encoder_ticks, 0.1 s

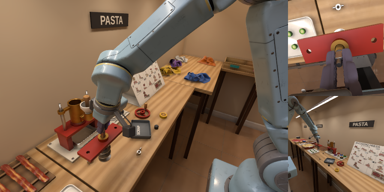R joints -3 20 17 116 -31 37 27, 520 124 218, 27 -1 -96, -1 -100 0, 9. Torso joints 585. Base. Camera 266 385 528, 38 -79 -48, -88 -46 7
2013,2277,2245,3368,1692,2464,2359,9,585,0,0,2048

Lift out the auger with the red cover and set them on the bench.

1977,2322,2204,3399,1665,2380,2435,0,585,0,0,2048
